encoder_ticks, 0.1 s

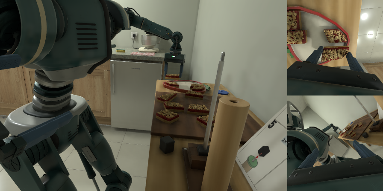R joints -32 24 60 129 -35 103 -22, 181 -291 221, 17 98 0, 79 -14 -60, 110. L joints 49 105 -66 100 -83 72 -101, 295 572 69, 0 0 -100, -99 14 0, 76. Torso joints 405. Base. Camera 397 -499 314, -23 91 -34, 96 26 5
1685,2316,2733,3512,1650,3223,1803,110,2604,3240,1294,3186,1102,2869,893,76,405,0,0,2048

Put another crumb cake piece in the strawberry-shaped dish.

1685,2316,2733,3512,1650,3223,1802,110,2602,3237,1291,3185,1101,2863,894,72,405,0,0,2048
